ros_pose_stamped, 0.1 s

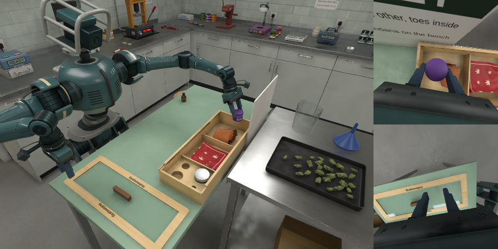R 327 -356 170, 0 0 -100, -100 0 0, 36. L 643 373 144, 43 -5 -90, -12 -99 0, 49. Base. Camera 971 -550 763, -46 66 -59, 82 57 0
right_pose: {position: {x: 0.3268, y: -0.3565, z: 0.1704}, orientation: {x: -0.706, y: 0.708, z: 0.001, w: 0.002}}
right_gripper: {position: 0.0365}
left_pose: {position: {x: 0.6433, y: 0.3728, z: 0.1437}, orientation: {x: 0.973, y: -0.058, z: 0.223, w: 0.012}}
left_gripper: {position: 0.0492}
base: {forward: 0.0000, left: 0.0000, turn_left: 0.000}

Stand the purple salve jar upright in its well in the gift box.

right_pose: {position: {x: 0.3266, y: -0.3564, z: 0.1704}, orientation: {x: -0.706, y: 0.708, z: 0.001, w: 0.002}}
left_pose: {position: {x: 0.6335, y: 0.3136, z: 0.1436}, orientation: {x: 0.960, y: -0.167, z: 0.222, w: 0.041}}
left_gripper: {position: 0.0404}
